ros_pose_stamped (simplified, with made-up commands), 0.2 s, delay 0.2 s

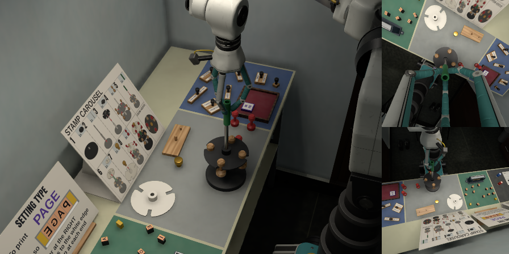R 397 -58 283, 0 0 -100, -2 -100 0, 13, tips 0 -13 199, 11 7 199, -11 6 199. Base. Camera 74 830 1140, 31 -64 -70, -92 -40 -4
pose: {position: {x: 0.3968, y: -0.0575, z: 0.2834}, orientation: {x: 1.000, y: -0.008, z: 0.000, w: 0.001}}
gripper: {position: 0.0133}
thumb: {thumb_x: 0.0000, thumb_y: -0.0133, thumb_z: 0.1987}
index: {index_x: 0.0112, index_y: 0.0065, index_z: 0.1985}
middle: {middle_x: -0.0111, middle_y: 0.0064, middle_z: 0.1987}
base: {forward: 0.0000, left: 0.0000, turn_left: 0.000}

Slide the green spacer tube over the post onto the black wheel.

pose: {position: {x: 0.3965, y: -0.0581, z: 0.2758}, orientation: {x: 1.000, y: -0.008, z: 0.000, w: 0.001}}
gripper: {position: 0.0000}
thumb: {thumb_x: 0.0000, thumb_y: -0.0028, thumb_z: 0.1951}
index: {index_x: -0.0009, index_y: -0.0020, index_z: 0.1935}
middle: {middle_x: 0.0010, middle_y: -0.0016, middle_z: 0.1937}
